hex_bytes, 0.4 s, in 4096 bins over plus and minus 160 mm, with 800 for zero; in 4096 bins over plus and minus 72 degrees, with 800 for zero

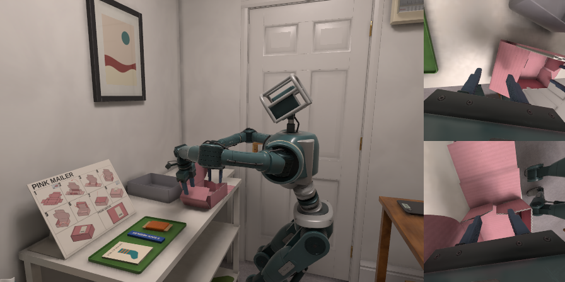R 16 494 1537, -1 100 0, 91 1 -42, 58. L -114 450 1269, 12 95 28, 41 -30 86, 55. Base. Camera 574, 0 17 99, 100 1 0

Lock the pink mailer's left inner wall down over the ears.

8008008008008008007927F680C9FE6948077F9827800800800
